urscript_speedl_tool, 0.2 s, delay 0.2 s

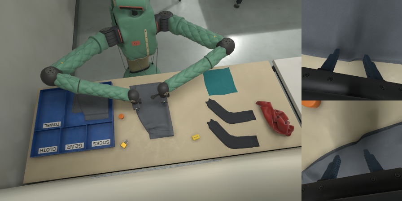R -136 1187 433, 3 100 0, -15 0 99, 59. L 71 1185 482, 2 100 0, -13 0 99, 60. Base. Camera 1237, -2 93 37, 100 2 0

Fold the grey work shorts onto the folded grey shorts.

speedl(in_tool([0.001, 0.003, 0.005, 0.00, 0.00, 0.00]), a=5) # right
rq_move(117) # right
speedl(in_tool([-0.004, -0.004, 0.005, 0.00, 0.00, 0.00]), a=5) # left
rq_move(116) # left
set_base([0.000, 0.000, 0.00])
